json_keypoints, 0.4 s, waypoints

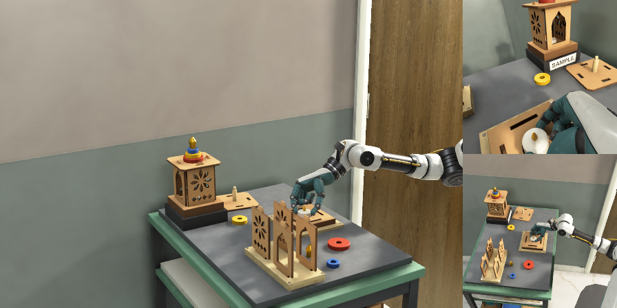R 539 -347 57, 28 60 -75, 91 -42 0, 19, tips 16 24 123, 16 71 124, 6 43 72, -10 40 64, -21 39 58. Base. Camera 919 1224 748, -10 -95 -31, -99 12 -2
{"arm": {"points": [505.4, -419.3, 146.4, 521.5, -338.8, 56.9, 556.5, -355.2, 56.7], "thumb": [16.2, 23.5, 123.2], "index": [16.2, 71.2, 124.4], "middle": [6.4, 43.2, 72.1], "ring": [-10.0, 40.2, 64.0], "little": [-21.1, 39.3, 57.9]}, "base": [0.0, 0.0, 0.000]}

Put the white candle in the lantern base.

{"arm": {"points": [505.1, -418.7, 164.8, 511.8, -333.7, 75.2, 566.2, -359.2, 75.2], "thumb": [14.7, 7.9, 124.5], "index": [15.2, 84.3, 125.5], "middle": [6.4, 43.2, 74.1], "ring": [-9.7, 40.1, 64.7], "little": [-20.9, 39.7, 58.9]}, "base": [0.0, -0.2, 0.000]}
